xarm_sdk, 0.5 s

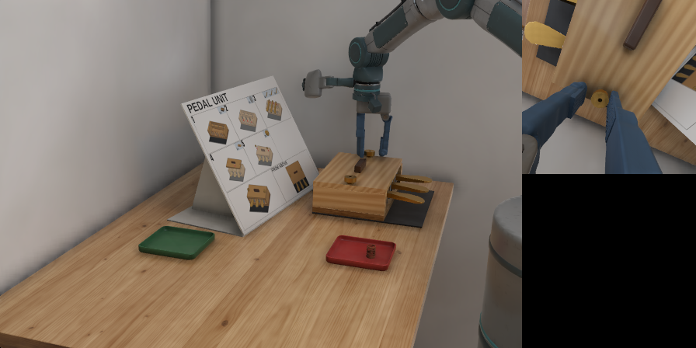R 526 519 93, 0 -2 -100, -24 97 -2, 36. Base. Camera -1160 123 561, 89 35 -30, 38 -93 2
arm.set_servo_cartesian([525.7, 518.6, 92.6, -179.1, -0.2, -166.2])
arm.set_gripper_position(344)
base.move(0.0, 0.0, 0.0)

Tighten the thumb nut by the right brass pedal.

arm.set_servo_cartesian([516.9, 518.8, 95.7, -179.1, -0.4, -137.6])
base.move(-0.1, 0.0, 0.0)
